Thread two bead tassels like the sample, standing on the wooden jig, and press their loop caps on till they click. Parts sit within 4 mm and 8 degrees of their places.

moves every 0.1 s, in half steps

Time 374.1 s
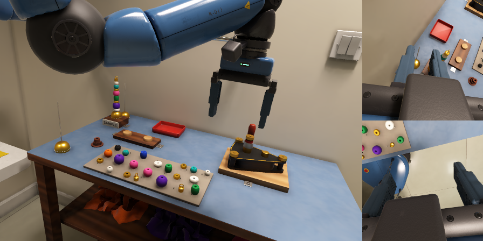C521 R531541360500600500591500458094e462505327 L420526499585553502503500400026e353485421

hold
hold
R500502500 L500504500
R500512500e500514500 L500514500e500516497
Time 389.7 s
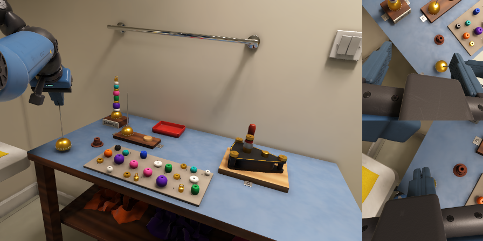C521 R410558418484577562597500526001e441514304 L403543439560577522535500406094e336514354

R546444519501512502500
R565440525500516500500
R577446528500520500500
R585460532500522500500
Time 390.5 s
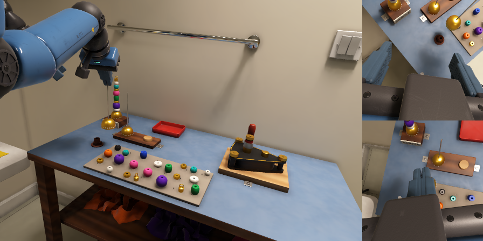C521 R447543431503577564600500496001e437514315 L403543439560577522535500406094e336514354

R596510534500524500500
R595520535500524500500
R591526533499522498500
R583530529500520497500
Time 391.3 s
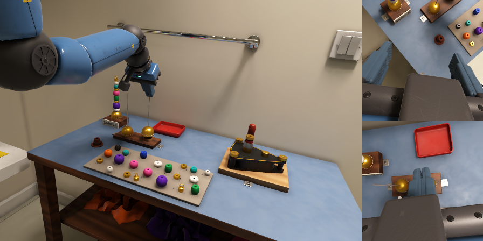C521 R477553442519577561595500470001e442513330 L403543439560577522535500406094e336514354

hold
hold
hold
hold
R500508500
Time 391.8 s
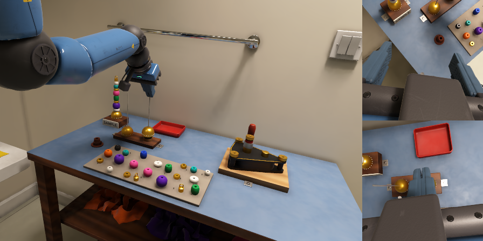C521 R477553442519577561595500470001e442513330 L403543439560577522535500406094e336514354

R498516501
R498516501
R500512500
R500512500
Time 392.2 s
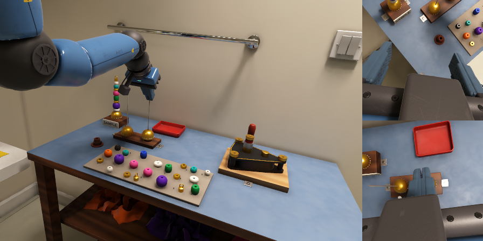C521 R477556443519577561595500470001e442513330 L403543439560577522535500406094e336514354

R500512500
R500508500
R499504498500500500525
R499502498
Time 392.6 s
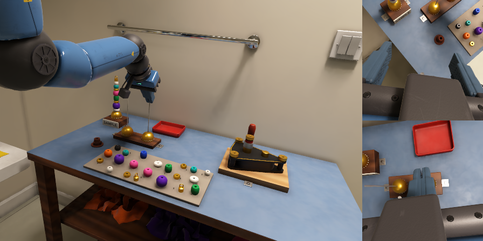C521 R477558443519577561595500470001e442513330 L403543439560577522535500406094e336514354

hold
hold
hold
hold
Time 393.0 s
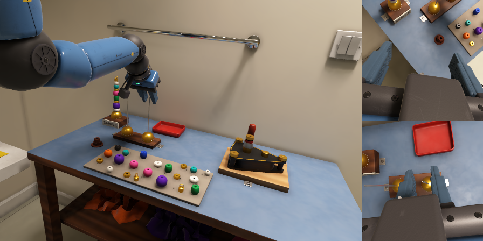C521 R477558443519577561595500470026e442513330 L403543439560577522535500406094e336514354

hold
hold
R498500487500500500511
R492504469
R488512442
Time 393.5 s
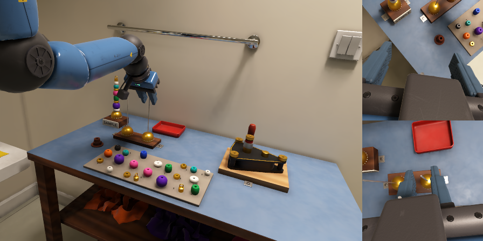C521 R476559439519577561595500470030e441514327 L403543439560577522535500406094e336514354

R487520421502502499500
R491528405
R500532401500502500500
R517536404500504500500
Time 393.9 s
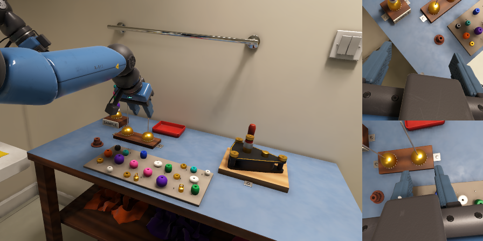C521 R475565420520577561595500469037e435514309 L403543439560577522535500406094e336514354

R533542409500504500500
R548544416
R557544422500504500500
R568542431
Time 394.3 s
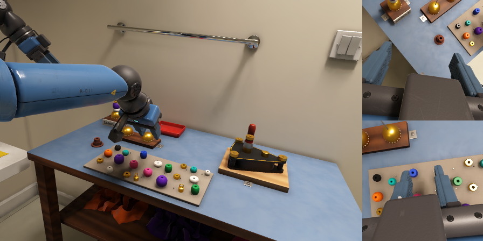C521 R484574401521576561594501467037e427513301 L403543439560577522535500406094e336514354

R578540441499504498500
R587538449
R592536460
R592534470500502500500
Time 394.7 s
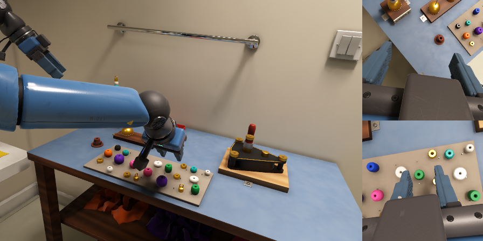C521 R503582389523576561594500465037e428514309 L403543439560577522535500406094e336514354

R586528479500504500500
R564520486
R539510492497502500500
R518504497
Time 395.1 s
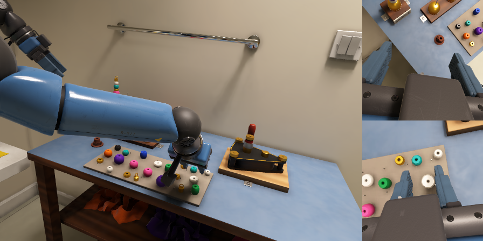C521 R517587386523576560593501463037e437514316 L403543439560577522535500406094e336514354

hold
hold
hold
R498514501
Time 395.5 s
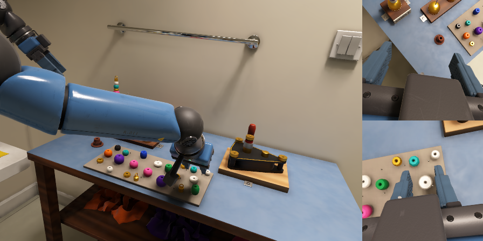C521 R518587386524577560593500463037e438514316 L403543439560577522535500406094e336514354

R498528501
R500532500
R500530500
R500520500
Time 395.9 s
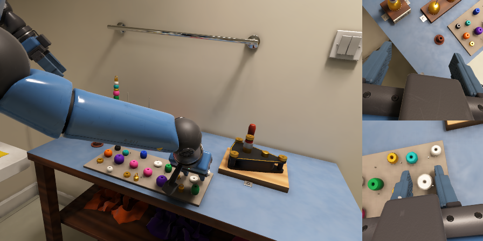C521 R518594386524577560593500463037e440514317 L403543439560577522535500406094e336514354

R500508500
R499502498
hold
R499500498500500500462
R500500500
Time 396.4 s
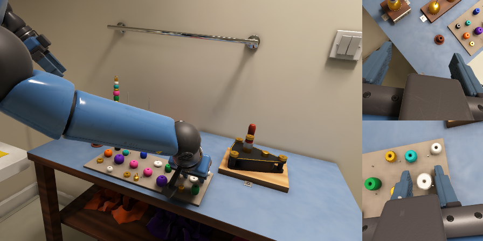C521 R518595386524577560593500463037e440514317 L403543439560577522535500406094e336514354

hold
hold
hold
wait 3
R496488505
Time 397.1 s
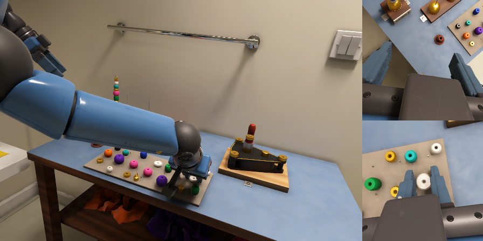C521 R518595386524577560593500463026e441514317 L403543439560577522535500406094e336514354

R489474513
R478460531
R467446549
R456440559
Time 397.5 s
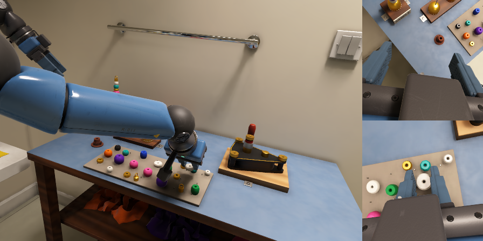C521 R513587392524577559593500463026e437514315 L403543439560577522535500406094e336514354

R451438565
R450440571
R450442571
R450442571
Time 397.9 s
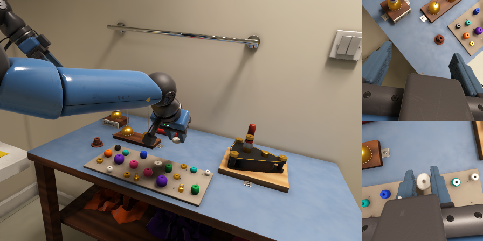C521 R502574408524577559593500463026e436514314 L403543439560577522535500406094e336514354

R450442571
R450442571
R450442571
R450444571
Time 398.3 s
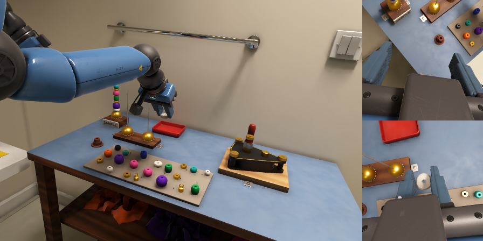C521 R491561423524577560593500463026e439514318 L403543439560577522535500406094e336514354

R449446572
R449452569
R454462563
R467476546
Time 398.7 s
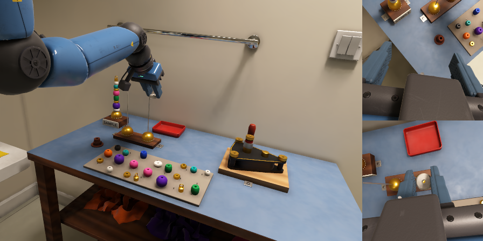C521 R480550439524577560593500463026e441514328 L403543439560577522535500406094e336514354

R480488530
R491496514
R497498502
hold
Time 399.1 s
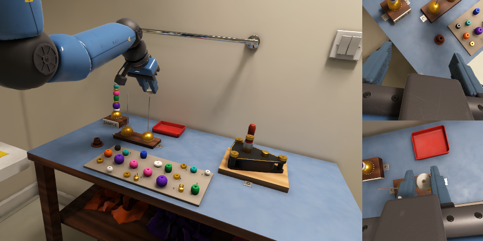C521 R477549443524577560593500463026e442513331 L403543439560577522535500406094e336514354

hold
R500508500
R500518500
R502524499
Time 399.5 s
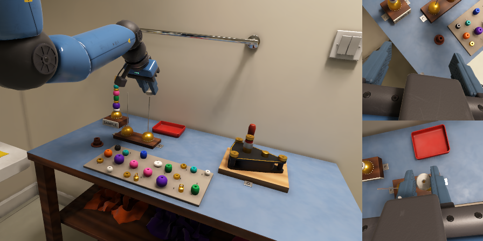C521 R477551443524577560593500463026e442513331 L403543439560577522535500406094e336514354

R502530499
R500550500
R499572498
R499584498
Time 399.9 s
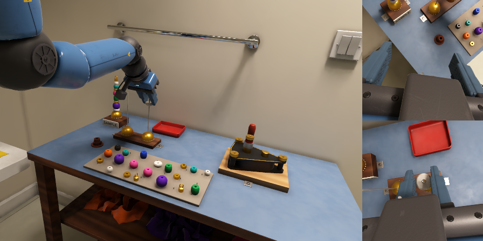C521 R477562443524577560593500463026e442513331 L403543439560577522535500406094e336514354

R500588500
R500586500
R500578500
R499558498
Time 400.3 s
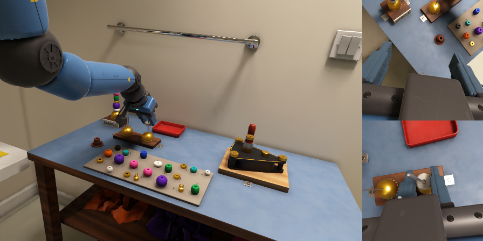C521 R477581443524577560593500463026e443512334 L403543439560577522535500406094e336514354

R499534498
R499516498
R499506498500500500511
R500502500
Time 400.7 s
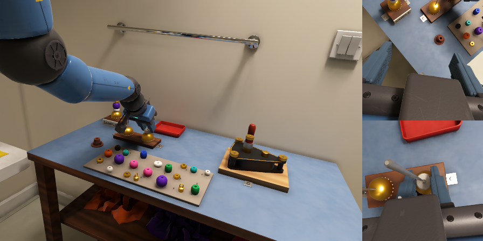C521 R477586443524576560593500463026e443512336 L403543439560577522535500406094e336514354

hold
hold
hold
hold
R496498488
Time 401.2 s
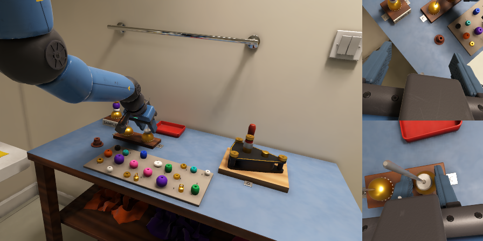C521 R477586443524577560593500463037e443512336 L403543439560577522535500406094e336514354

R494494472500498500500
R495480452500490500500
R501466437500484500500
R512460432500476500500
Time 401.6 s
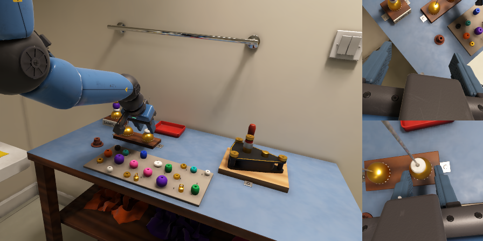C521 R476582433520577561595500469037e440514324 L403543439560577522535500406094e337514354

R523462436500468500500
R528474437500464500500
R528490437500464500500
R528508440500466500500
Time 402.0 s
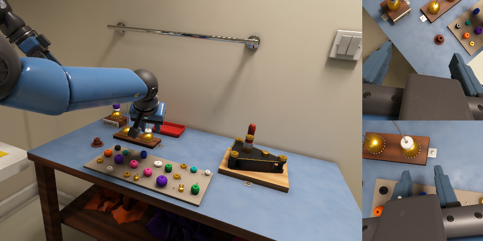C521 R482576418503577564600501495037e437514315 L403543439560577522535500406094e336514354

R528522440500466497500
R526536441500466497500
R523544446500470500500
R516538461500480500500
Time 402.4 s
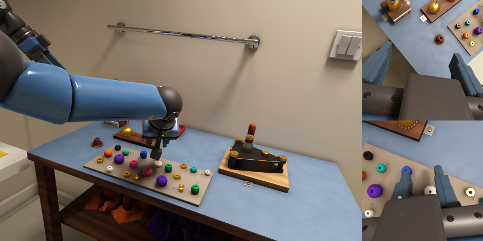C521 R488584405487576563598500519037e439514317 L403543439560577522535500406094e336514354

R510526476499488498500
R505514489
hold
R500500500500500500500
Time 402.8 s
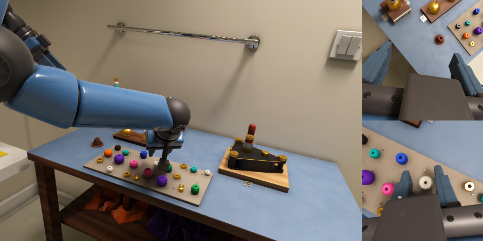C521 R489587402484576562597500525037e440514318 L403543439560577522535500406094e336514354

hold
hold
R502514499
R502528499
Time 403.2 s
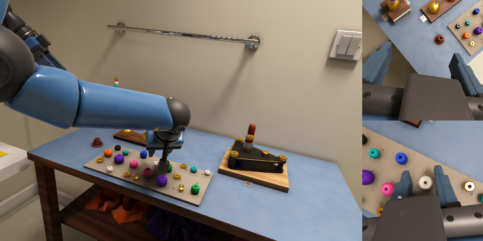C521 R489589402484576563597500525037e441514318 L403543439560577522535500406094e336514354

R500534500
R500532500
R499520498
R499508498
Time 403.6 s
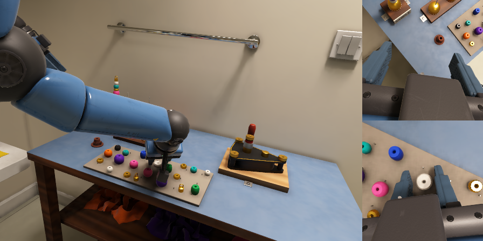C521 R489595402484576563597500525037e443514320 L403543439560577522535500406094e336514354

hold
R500500500
R500500500498500501463
hold
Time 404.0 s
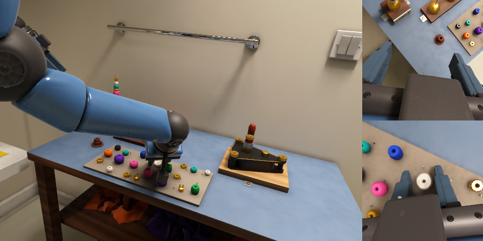C521 R489595402484577562597500525037e443514321 L403543439560577522535500406094e336514354

hold
hold
R500498500
hold
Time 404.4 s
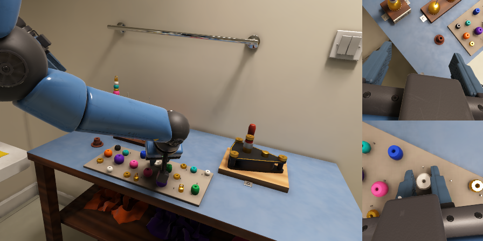C521 R489595402484577562597500525026e443514321 L403543439560577522535500406094e336514354

hold
hold
R496486505502502499500
R492470513502506499500
R480452530500514500500
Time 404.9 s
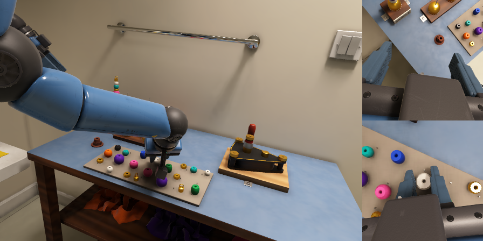C521 R488592404486576563597500523026e441514319 L403543439560577522535500406094e336514354

R467436546500520500500
R461426558500526500500
R457424563500530500500
R457426566501530502500
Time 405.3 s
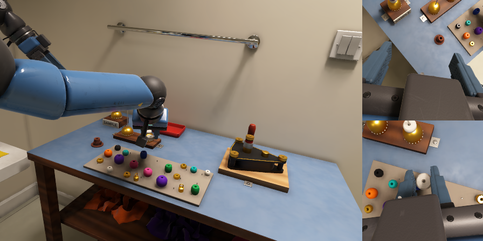C521 R480577415498577564600499504026e436514314 L403543439560577522535500406094e336514354

R457426566501530502500
R457428566501530502500
R455430567501530502500
R453434571501528502500
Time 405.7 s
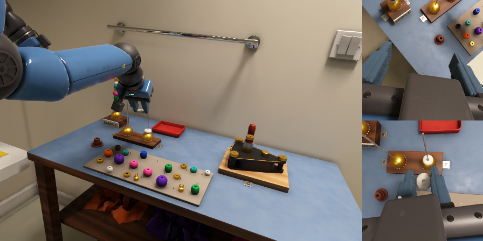C521 R470561430512577563598500481026e438514317 L403543439560577522535500406094e336514354

R451440573500526500500
R450452574500522500500
R452464570501516502500
R464478553501508502500
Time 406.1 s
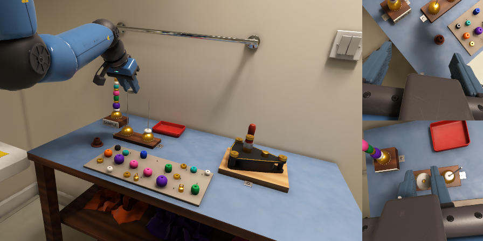C521 R459550446523576560594500465026e439513332 L403543439560577522535500406094e336514354

R476492532500504500500
R489498513
R497498502
hold
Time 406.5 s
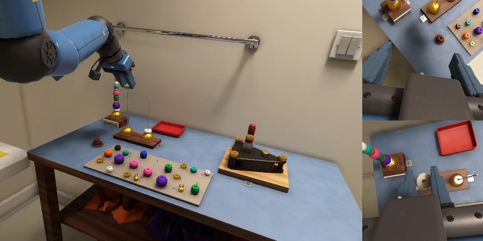C521 R456549451524577560593500463026e438512336 L403543439560577522535500406094e336514354

hold
R502510499
R502520499
R502524499
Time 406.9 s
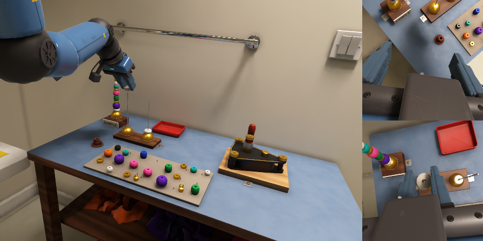C521 R456551451524577560593500463026e438512336 L403543439560577522535500406094e336514354

R500528500
R499550498
R499572498
R500584500
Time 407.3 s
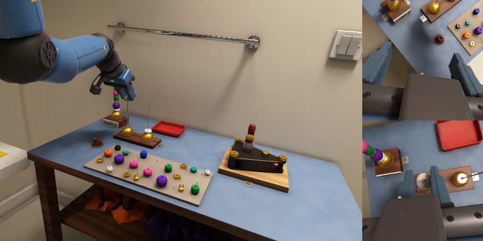C521 R456562451524577560593500463026e438512336 L403543439560577522535500406094e336514354

R500590500
R500588500
R499578498
R499554498
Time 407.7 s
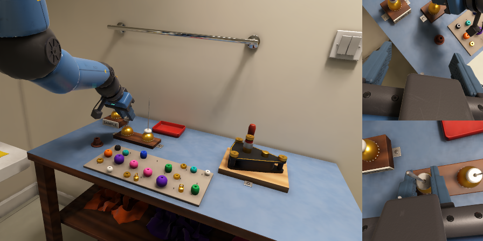C521 R456581451524576560593500463026e439511340 L403543439560577522535500406094e336514354

R499534498
R500516500
R500506500500500500511
hold
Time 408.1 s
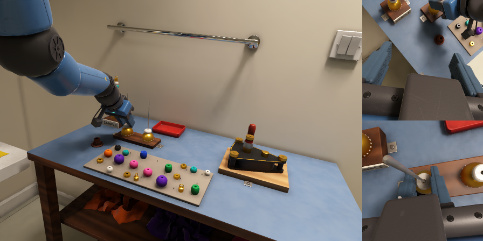C521 R456586451524576560593500463026e439511342 L403543439560577522535500406094e336514354

R500500500
hold
hold
hold
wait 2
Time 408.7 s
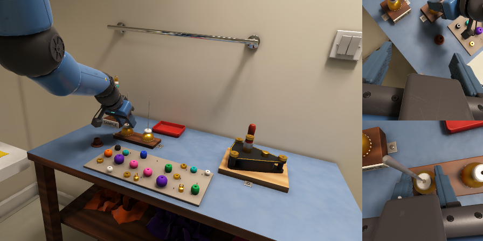C521 R456586451524576560593500463037e439511342 L403543439560577522535500406094e336514354

R495500486
R490500470
R489500444
R491498420
